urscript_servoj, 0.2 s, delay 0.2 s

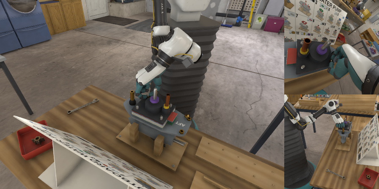R joints 16 0 95 -38 -102 71, 443 -335 193, 1 -1 -100, 14 -99 1, 2, tips 17 34 105, 19 58 108, 6 43 71, -10 40 63, -21 39 57. Torso joints 450. Base. Camera 892 -458 562, -77 18 -61, 21 98 1
servoj([0.2837, 0.0029, 1.6522, -0.6578, -1.7717, 1.2417])
rq_move(250)
set_thumb([0.017, 0.034, 0.105])
set_index([0.019, 0.058, 0.108])
set_middle([0.006, 0.043, 0.071])
set_ring([-0.010, 0.040, 0.063])
set_little([-0.021, 0.039, 0.057])
set_torso([0.450])
set_base([0.000, 0.000, 0.0000])

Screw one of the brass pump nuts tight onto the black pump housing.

servoj([0.1250, 0.1359, 1.8940, -0.3052, -1.5403, 0.7214])
rq_move(249)
set_thumb([0.018, 0.035, 0.107])
set_index([0.019, 0.056, 0.108])
set_middle([0.006, 0.043, 0.074])
set_ring([-0.010, 0.040, 0.066])
set_little([-0.021, 0.039, 0.059])
set_base([0.000, 0.000, 0.0003])
